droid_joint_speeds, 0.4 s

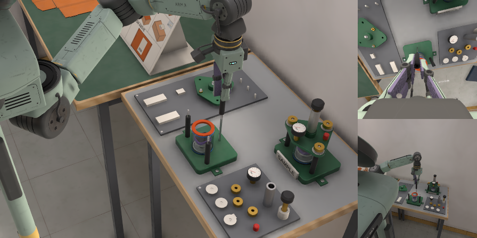R joints -33 108 66 101 -113 -108 -60, 645 -164 187, 1 -1 -100, -26 -97 0, 11. Torso joints 591. Base. Camera 64 -927 1005, 37 62 -69, 86 -50 1

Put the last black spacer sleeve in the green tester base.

[-0.03, -0.06, 0.07, 0.10, 0.06, 0.08, -0.02, 0.93, -0.001, 0.000, 0.000, 0.000]
